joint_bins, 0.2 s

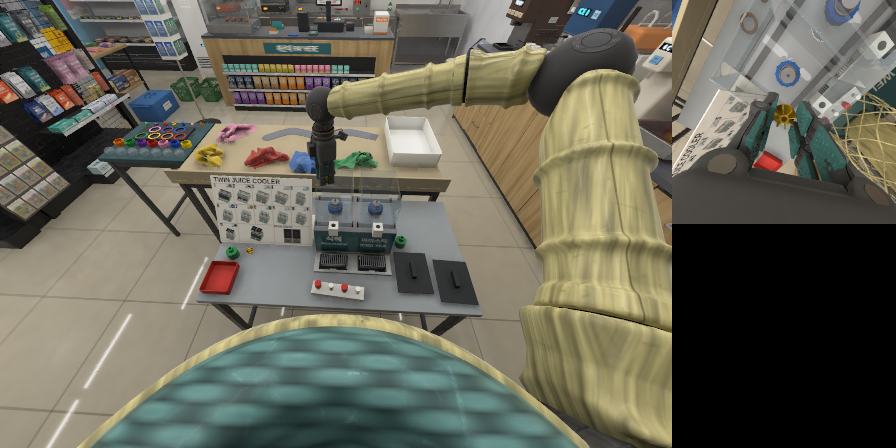R joints 112 20 67 96 -70 -73 138, 734 53 361, 0 0 -100, -93 -36 0, 26. Torso joints 721. Base. Head 1 50. Camera 126 1 845, 64 2 -77, 3 -100 0

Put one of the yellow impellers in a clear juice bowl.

120 134 121 129 119 136 125 37 129 128 128 128 128 128
